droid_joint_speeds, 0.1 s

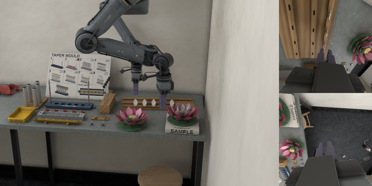R joints -49 -4 -5 129 35 -78 -34, 142 -250 242, 0 0 -100, 0 -100 0, 15. L joints -34 49 -29 97 -29 -28 62, 77 300 96, -5 -23 -97, -16 -96 23, 14. Torso joints 748. Base. Camera -158 -1797 898, 11 93 -36, 99 -12 1

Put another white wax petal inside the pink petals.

[-0.01, -0.01, 0.00, 0.00, 0.00, 0.01, 0.00, 0.84, 0.05, -0.06, -0.03, -0.12, 0.02, 0.01, -0.04, 0.85, 0.001, 0.000, 0.000, 0.00]
